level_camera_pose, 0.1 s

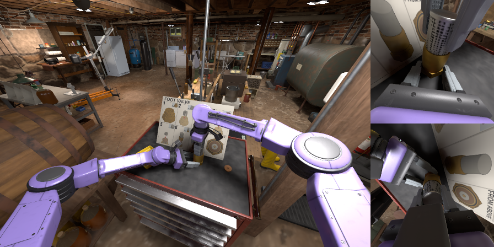R 71 466 436, 1 100 0, 49 -1 87, 43. L 52 545 432, 89 41 21, 24 0 -97, 51. Base. Camera 565, 0 58 82, 100 0 0
R518616359501600500549499587043 L513636358589541521524500403051 B500500500

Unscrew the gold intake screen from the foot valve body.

R517617359500600500486500599034 L513636358589541521523500403042
